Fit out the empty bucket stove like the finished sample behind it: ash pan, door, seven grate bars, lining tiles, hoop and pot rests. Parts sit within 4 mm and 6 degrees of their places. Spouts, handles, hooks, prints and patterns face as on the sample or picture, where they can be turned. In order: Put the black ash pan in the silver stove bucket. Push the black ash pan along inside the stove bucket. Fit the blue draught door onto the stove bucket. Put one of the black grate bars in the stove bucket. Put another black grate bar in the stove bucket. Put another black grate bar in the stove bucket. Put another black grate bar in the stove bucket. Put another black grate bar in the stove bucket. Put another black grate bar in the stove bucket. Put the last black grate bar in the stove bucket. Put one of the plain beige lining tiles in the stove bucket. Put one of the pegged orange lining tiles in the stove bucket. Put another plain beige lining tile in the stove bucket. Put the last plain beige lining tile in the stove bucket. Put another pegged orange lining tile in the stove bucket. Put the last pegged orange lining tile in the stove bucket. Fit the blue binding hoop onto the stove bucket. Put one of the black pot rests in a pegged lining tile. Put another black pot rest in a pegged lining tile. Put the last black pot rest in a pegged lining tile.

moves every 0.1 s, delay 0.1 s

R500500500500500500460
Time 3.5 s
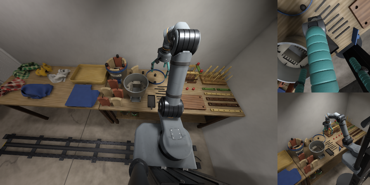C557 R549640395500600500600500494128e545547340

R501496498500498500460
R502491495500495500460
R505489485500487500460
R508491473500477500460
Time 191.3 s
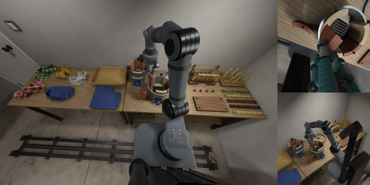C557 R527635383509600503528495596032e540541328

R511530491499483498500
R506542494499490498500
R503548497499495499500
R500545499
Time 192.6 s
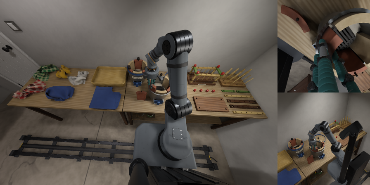C557 R531664380510599504505496600032e538548339

R499514501
R500517501
R502516500
R503513500
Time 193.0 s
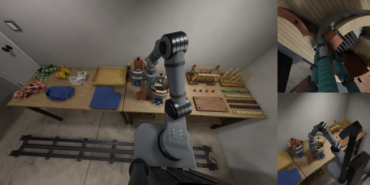C557 R531672380510599504506495600032e536551343

R502509500
R501505501
R501502500
hold
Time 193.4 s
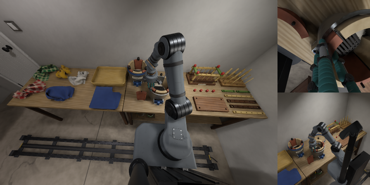C557 R532675380510599504506495600032e536553346

hold
R500501500500500500511
hold
hold
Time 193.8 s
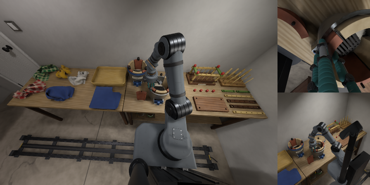C557 R532675380510599504506495600039e536553346

hold
R500499500
R499493499
R499487499
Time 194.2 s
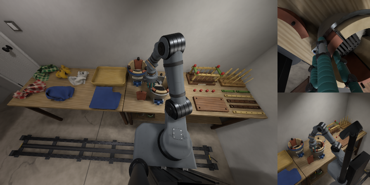C557 R532674380510599504506495600043e536553345

R498485499
R498486499
R499491499
hold
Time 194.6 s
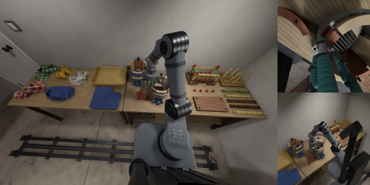C557 R531668380510599504506495600043e537550341

hold
hold
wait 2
R500495500e502496499
R500487500e503488499
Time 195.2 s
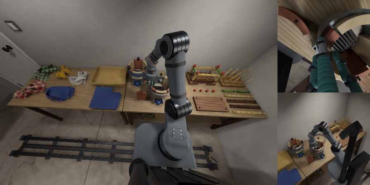C557 R531668380510599504506495600043e537549341

R500479500e502481499
R500477500e501478499
R500478500e500479499
R500484500e499482501
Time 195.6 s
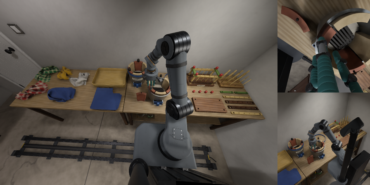C557 R531667380510599504506495600043e538548341

R500492500e499489503
hold
hold
hold
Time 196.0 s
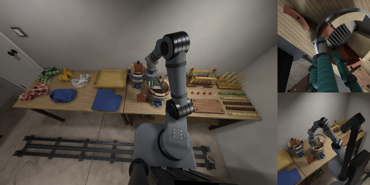C557 R531669380510599504506495600043e537550342

hold
R496495500499500500506
R490493501498500501500
R477505502496500503500
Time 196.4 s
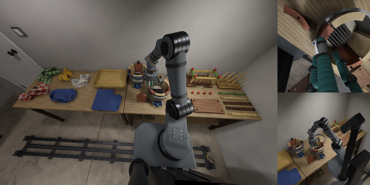C557 R530668380510599504506496600044e537550341

R466521502493500505500
R463534503492500505500
R465541503493500505500
R475544502495500504500
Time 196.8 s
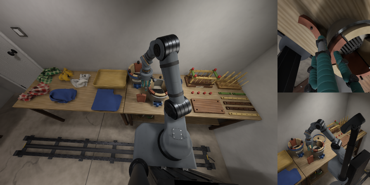C557 R516677381504600493506507600049e528561352

R484543501498500503500
R492534501
R497522500500500502500
R499510500
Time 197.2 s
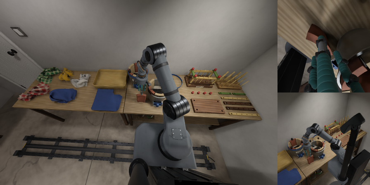C557 R510694381501599489506511599049e523573359

hold
R500500500501500500500
R500500500
hold
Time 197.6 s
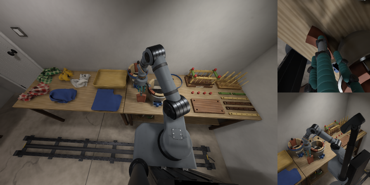C557 R509695381500599489506511599049e523573360

hold
hold
R501508499
R502517498
R501520498
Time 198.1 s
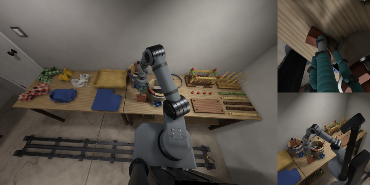C557 R510698381500599489506511599049e523576361

R500518499
R500514499
R500511499
R500507499
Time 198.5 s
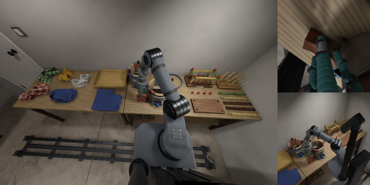C557 R510704380500599489506511599049e522580362

hold
hold
hold
R500500500500500500460
R500500500500500500460
